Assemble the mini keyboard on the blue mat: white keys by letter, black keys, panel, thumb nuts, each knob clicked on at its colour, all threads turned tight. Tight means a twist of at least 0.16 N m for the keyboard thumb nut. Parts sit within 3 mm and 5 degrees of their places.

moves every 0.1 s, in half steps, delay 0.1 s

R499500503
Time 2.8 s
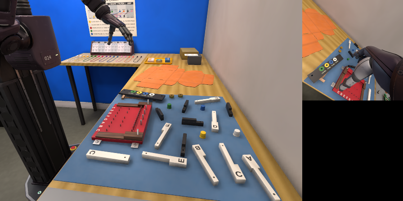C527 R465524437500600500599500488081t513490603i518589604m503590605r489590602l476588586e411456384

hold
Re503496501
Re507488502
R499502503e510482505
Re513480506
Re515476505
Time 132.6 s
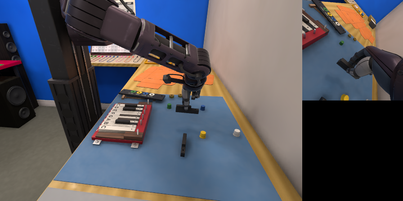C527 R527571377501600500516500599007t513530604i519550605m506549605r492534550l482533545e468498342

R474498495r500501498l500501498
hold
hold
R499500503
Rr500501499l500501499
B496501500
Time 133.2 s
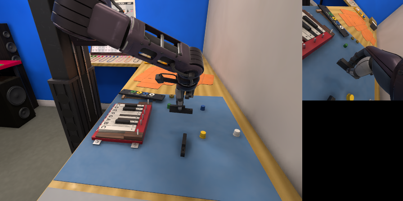C527 R524571376500600500515500599007t513530604i519550605m506549605r492534548l482534543e466497340

B486504500
B470509499
B457513499
B448516498
R495496504499500498500 B445516498
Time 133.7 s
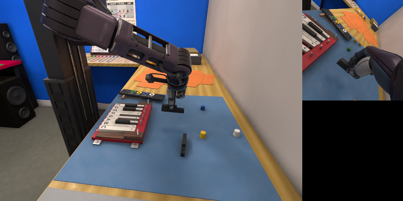C527 R508570383500600500515500599007t513530604i519550605m506549605r492535547l481535542e449497347

B449515498
B457512499
B470509500
B485504500
hold
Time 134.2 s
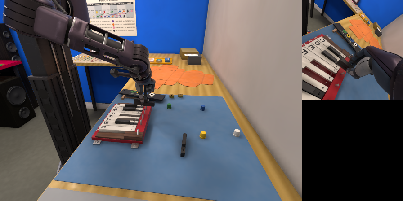C527 R489570390500600500516500599007t513530604i519550605m506549605r492535547l481535542e431498355

hold
hold
hold
hold
hold
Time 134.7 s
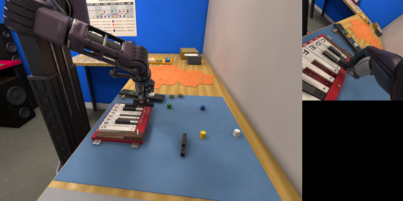C527 R489571390500600500516500599007t513530604i519550605m506549605r492535547l481535542e431497355

hold
hold
R491488499t500515495r499501500
R480478497
R455480489500498500500
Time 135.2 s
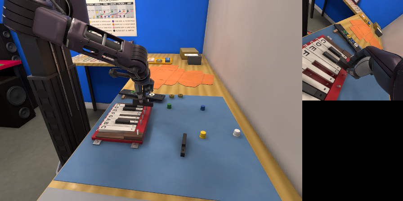C527 R489569390500600500516500599007t512530605i519550605m506549605r491536547l481535542e429497354

R436496484500496500500
R439526485500496500500
R455550489
R479554495
R493542498
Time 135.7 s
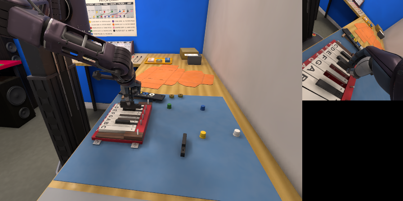C527 R476574386500600500514500599007t512530605i519549605m506549606r491536547l481535542e420498352

R499524503
R499508503
hold
hold
R498498501500496496500
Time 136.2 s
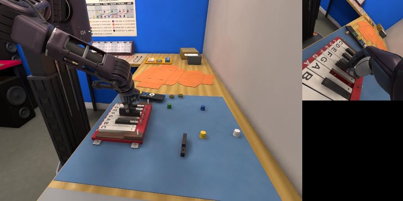C527 R476579386500600500514500599007t512530605i519549605m506549606r491536547l481535542e421499352

R498500501499494492500
R496506501499494492500
R497510503
R499512503
R501512502
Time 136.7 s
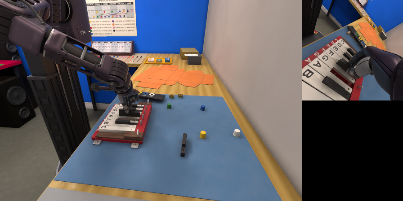C527 R476580386504600500510500599007t512530605i519549605m506549606r491536547l481535542e420500352

R499516503
R498520501
hold
hold
R499500503
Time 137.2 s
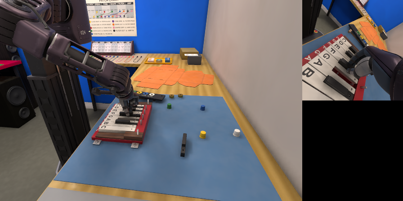C527 R476583386504600500510500599007t512530605i519549605m506549605r491536547l481535542e421501352

hold
hold
R498498501t501508497i500497499m499496498
R498496501t499500500i500499500m500499500
Rt500498500i500502500m500502500
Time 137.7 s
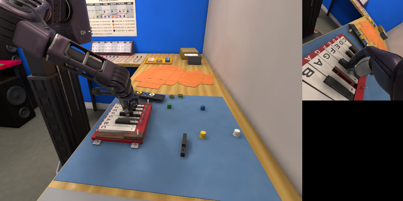C527 R476583386504600500510500599009t512529605i520550605m506549605r491536547l481535542e421501352

R499496503t500496500i500504500m501504500
R499494503t500496500i500505500m500505500
R501490502i500503500r500500501l500500501
R501484502t501498500i500501500r500498503l500499503e499490498
R501476502500502500500r500499503l501497503e497486497
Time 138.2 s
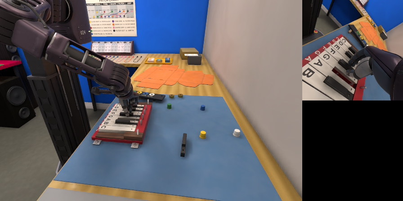C527 R476582386504600500510500599018t511524605i519554605m506555606r491536548l481535543e421500352

R509472495500510500500m499500500r500499505l501499503
R520472486501522502500
R539478472503540501500r500499504l500500501
R555482464503554501500l500500501
R561490457503560501500l500500501
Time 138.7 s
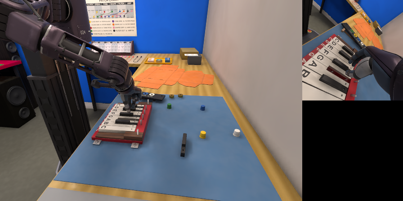C527 R481576382504600500530499596019t512524605i519554605m505555606r491534554l482533547e420498351

R564494456500564500500r500500501l500500501
R564496454500566500500l500500501
R564496456500564500500l501500501e521494505
R563498457503564501500l501500501e531492507
R564498456500566500500l500500501
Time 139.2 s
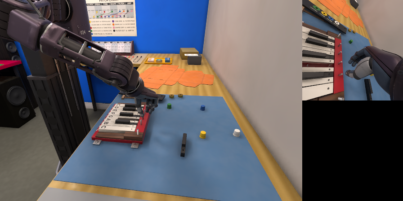C527 R497575371502600500575499566019t512524605i519554605m505555606r491534555l482533548e424497353

R564500454500566500500l500500501
R562500455500564500500
R562502455501564502500e551490521
R563502457499564503500l501500501e557496525
R563506457498564501500e554506528
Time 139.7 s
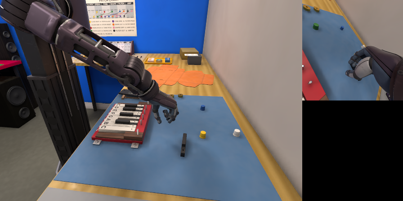C527 R513575359501600501599499516019t512524605i519554605m505555606r491534555l482533549e436495357

R560508460498560501500e553520531
R545514467498548501500e543528528
R530520478498532501500e536522527
R513514490497516499500e523514515
R506504498e509506507
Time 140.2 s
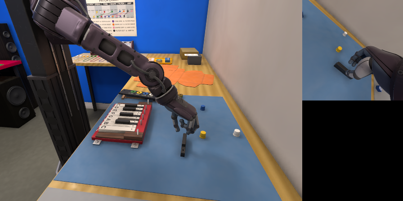C527 R524578350500600501597500476019t512524605i519554605m505555606r491534555l482533550e445499363

R498500501
hold
R497500503500500500500
R497510503t500499500i500501500m500501500
R497528503
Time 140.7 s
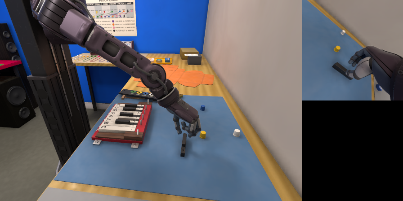C527 R525579350500600500597500475019t512524605i519554605m505555606r491534555l482533550e446500364

R497540503
R497538503
R497526503
hold
hold
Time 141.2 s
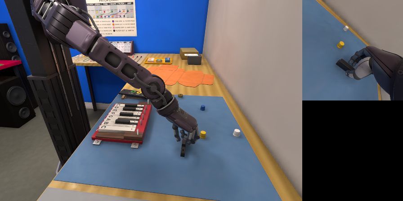C527 R524587350500600500597500475020t512523605i520555605m505556606r491534555l482533550e447506366

hold
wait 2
R499498503498500501500t500506500i500496500m500494500
R501500502
Rt500506499i500495500m500494499
Rt500506499i500495500m500494499
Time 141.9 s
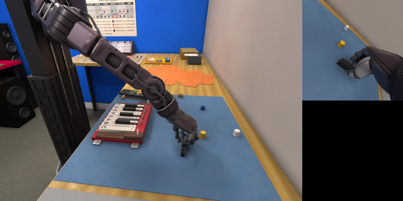C527 R525587350500600500597500475012t512528605i520552605m505551606r491534555l482533550e448506367

Rt500501500i500495500m500499500
Rt500503499i500499499m500499499
Rt501509497i499498499m500496498r500500499l500500499
R497494503t502515495i499495498m500494497r500500497l500500498
R497476503t502515495i499493498m500493497
